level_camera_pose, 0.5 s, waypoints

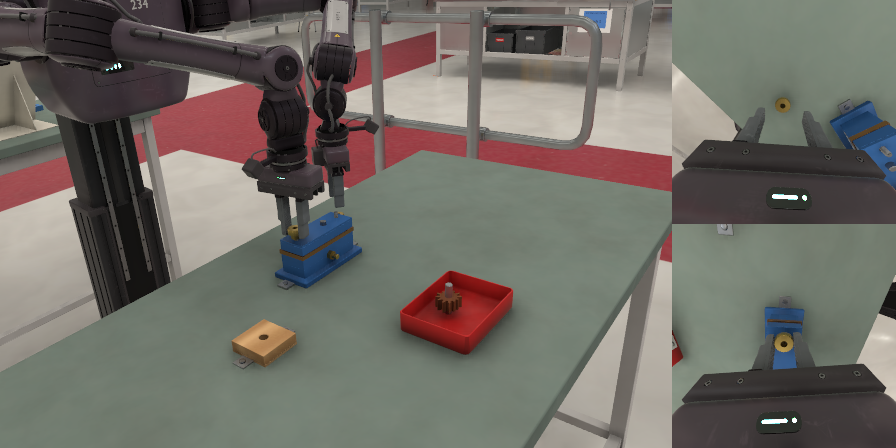R -103 452 969, 0 100 0, -86 0 50, 26. L -30 488 1203, 0 100 0, 19 0 -98, 54. Base. Camera 552, -3 42 91, 100 6 0
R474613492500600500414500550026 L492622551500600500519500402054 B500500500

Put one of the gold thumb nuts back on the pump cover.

R474614492500600500501500600037 L493622551 B500499500
